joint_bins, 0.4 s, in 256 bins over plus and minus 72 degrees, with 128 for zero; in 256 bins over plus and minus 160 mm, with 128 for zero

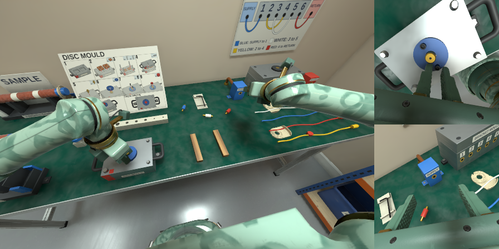R joints 77 75 -72 129 54 -93 -69, 553 -389 173, 76 -32 -56, -39 -92 -2, 77. L joints 73 41 -66 128 124 -133 -96, 401 157 87, 0 0 -100, -71 -71 0, 17. Torso joints 240. Base. Head -12 51. Camera 184 -16 488, 62 -13 -78, -21 -98 0

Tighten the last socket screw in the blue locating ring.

128 128 128 128 128 128 128 179 140 130 115 128 123 143 200 55 127 128 128 128 128 128
